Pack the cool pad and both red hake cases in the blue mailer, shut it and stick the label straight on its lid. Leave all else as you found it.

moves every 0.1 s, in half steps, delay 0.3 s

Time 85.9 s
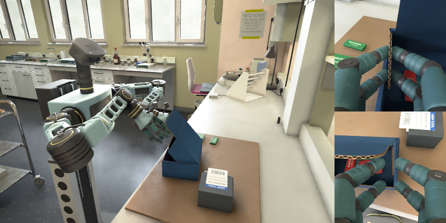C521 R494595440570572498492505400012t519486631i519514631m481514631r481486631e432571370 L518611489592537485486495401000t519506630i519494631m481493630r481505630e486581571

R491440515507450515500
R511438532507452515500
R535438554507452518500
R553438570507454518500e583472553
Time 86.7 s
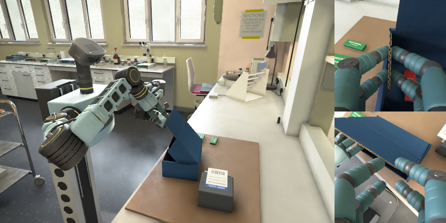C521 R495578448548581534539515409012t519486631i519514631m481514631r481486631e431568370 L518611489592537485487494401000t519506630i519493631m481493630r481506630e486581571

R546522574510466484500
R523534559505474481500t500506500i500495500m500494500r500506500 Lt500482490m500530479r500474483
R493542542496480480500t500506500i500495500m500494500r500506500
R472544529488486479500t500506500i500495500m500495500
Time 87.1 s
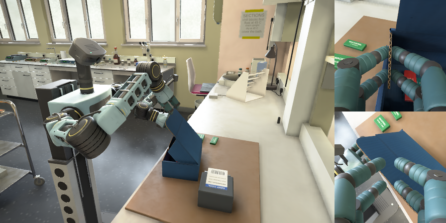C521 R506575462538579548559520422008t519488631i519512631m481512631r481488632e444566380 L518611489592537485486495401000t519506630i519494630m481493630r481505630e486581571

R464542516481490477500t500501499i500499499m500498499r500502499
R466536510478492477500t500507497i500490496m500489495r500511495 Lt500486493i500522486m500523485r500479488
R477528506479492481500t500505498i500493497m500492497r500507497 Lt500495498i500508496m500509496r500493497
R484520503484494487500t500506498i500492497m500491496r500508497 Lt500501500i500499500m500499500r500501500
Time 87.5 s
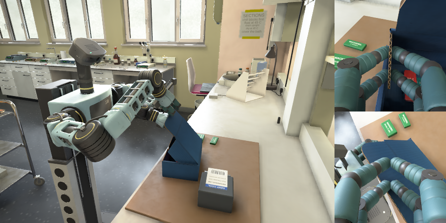C521 R506581469540576551569511429000t519494632i519508631m481507632r481494632e447570382 L518611489592537485486495401000t519506630i519494630m481493630r481506630e486581571

R490512500489496493500t500504499i500494498m500493497r500506498 Lt500503500i500497500m500497500r500503500
Rt500503499i500495498 L497496500t500504500i500495500m500496500r500505500
Rr500505498 L487488500501496502500t500507500i500492500m500494499r500508500e504484489
Rt500503498m500494497 L476478502502492506500m500495499e506464476
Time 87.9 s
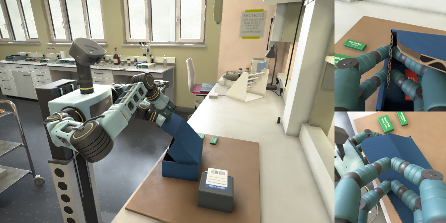C521 R502585470546577544573496431000t519495631i519507631m481507632r481495631e446570381 L518612489592536485486494401000t518509631i519492631m481490631r481507631e486582571

R497500500 L457458504505484512500t500504500i500496500e511438463
L444444510507478518500t500501500m500499500e507420452
L446446526512478524500e498418473
Rt500503499 L464464545517482530500r500501500e484428506
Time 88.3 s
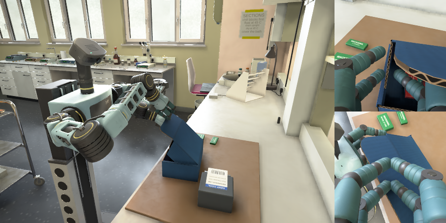C521 R502586470547577543573494432000t519495631i519507631m481507632r481495631e446570381 L516610490592538488489495401014t518515631i519485631m481484631r481514631e486579569

Rr500504498 L499494568519492536500e466454559
Rt500502499i500496498m500494497 L530522587519502542500t500507500i500493500m500494500r500507500e451488600
Rr500503498 L558542589516508544500t500517500i500485500m500486500r500515500
L577548577513510547500t500519499
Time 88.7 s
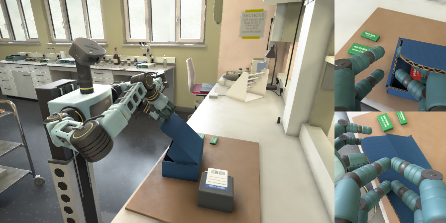C521 R502585469547577543573494432000t519494631i519507631m481507632r481495631e446569381 L509603494587550500500501400015t518516631i519485631m481484631r481515631e486567565

Rm500495498 L595542546507512546500t500510500i500490500
L611530515501510546500t500501500m500496500
Rr500503498 L626518486494510544500
L633512466492508543500
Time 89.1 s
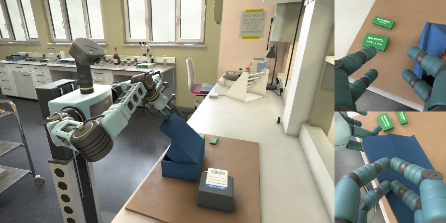C521 R502586470547577543573494432000t519494631i519507631m481507631r481495631e446570381 L518610507572569503495510401043t518532631i519473631m481472631r481527631e479567580

Rm500496498 L630512450489508540500t500499500
L618514436489508537500
L596520415493506529500
L570528396495506522500
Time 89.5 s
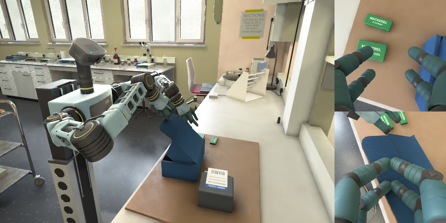C521 R502586470547577543573494432000t519494631i519507631m481507631r481494630e446570381 L538614506552585499487506401045t518531631i519470631m481470631r481530631e480569579

Rr500503499 L544536378500506516500
Rt500502499 L524540372500504513500
L501542375502504512500
Ri500497498 L483540385503504513500
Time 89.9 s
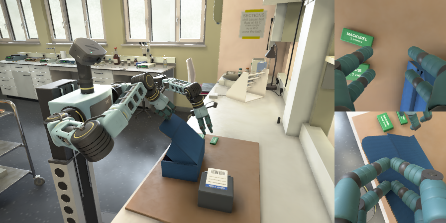C521 R502586470547577543573494432000t519494631i519507631m481507631r481494630e446570381 L554618490535594494483500401044t518530631i519470631m481470631r481530631e489572555

L467540403504504515500
L457536419503504516500
L460528442503502513500
L468520461500502510500
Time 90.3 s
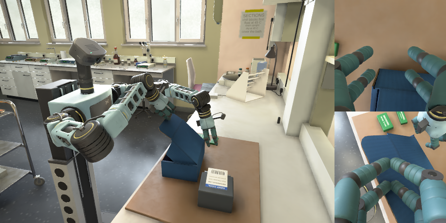C521 R502586470547577543573494432000t519494631i519507630m481507631r481494630e446570381 L553625471527596495481500402044t518530631i519470631m481470631r481530631e490575534

hold
L488506492500500503500
Rm500497498
Rr500503499
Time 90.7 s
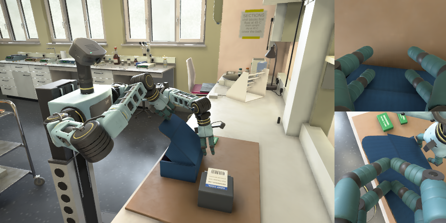C521 R502586469547577543573494432000t519494631i519507630m481507631r481494630e446570381 L549629464521598496480500402044t518530631i519470631m481470631r481530631e489577527

hold
hold
R495504504496500495500
R493510504490498490500
R488520507480494483500r500502499 Lm500502500
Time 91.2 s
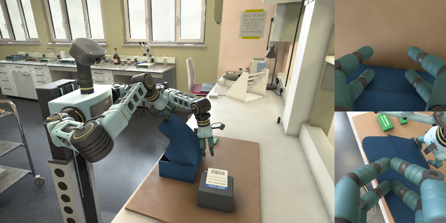C521 R502586470547577543573494432000t519494631i519507630m481507630r481494630e446570381 L548629463520598496480500402044t518530631i519470631m481469631r481530631e488577525

R485528510472490476500 L496498501
R482532512466488471500 L496496501
R482534512463488468500r500502499 L496494501
R483536511463488468500 L494486502
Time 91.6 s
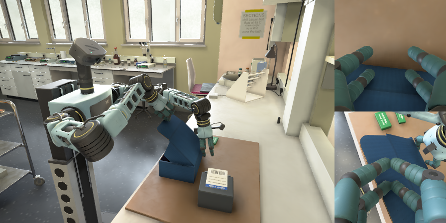C521 R501588470550577539573486434000t519494631i519507630m481508630r481495630e446569381 L548629463520598496480500402044t518530631i519470631m481469631r481530631e488577525

R488536510463488468500 L494476502
R492536509463488468500 L493470504
R496536508463488468500 L490466503
R499536508463488468500 L485466504m500499500
